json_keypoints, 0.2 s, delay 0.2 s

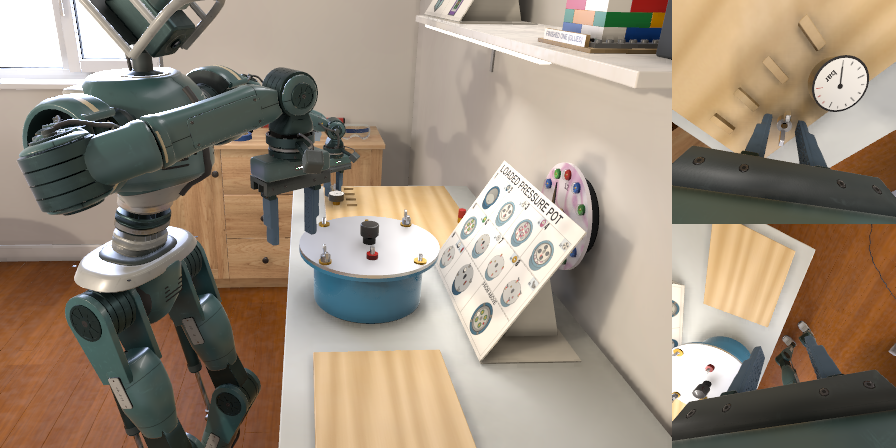R 444 -202 294, 0 0 -100, -51 -86 0, 58. L 157 690 25, -1 0 -100, -52 -85 1, 34. Base. Camera 787 -902 635, -33 86 -39, 93 37 1
{"right": {"points": [444.3, -202.5, 414.2, 463.7, -168.8, 294.3, 424.3, -235.8, 294.2]}, "left": {"points": [158.2, 690.2, 144.8, 143.2, 667.0, 25.0, 171.1, 712.8, 24.6]}, "base": [0.0, 0.0, 0.000]}

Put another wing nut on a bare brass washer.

{"left": {"points": [159.1, 689.4, 145.0, 151.7, 680.6, 25.1, 162.9, 699.0, 25.0]}, "base": [-0.1, 0.0, 0.000]}
